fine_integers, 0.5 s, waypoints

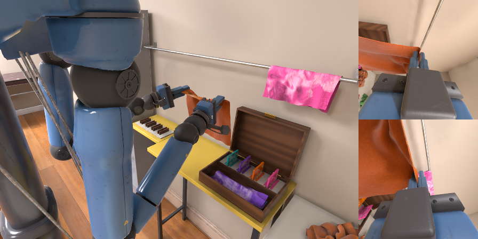R 523 -90 419, 94 26 21, -20 -6 98, 6. L 505 86 419, 94 -28 21, -20 6 98, 6. Base. Camera -39 -568 693, 55 71 -44, 79 -61 1
52274,-9042,41933,9309,12284,15184,616,50538,8558,41926,11553,8592,10621,616,0,0,0

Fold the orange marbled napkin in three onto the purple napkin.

52639,-9065,41788,9389,12323,15122,0,50896,8527,41782,11597,8657,10570,5,8,2,0
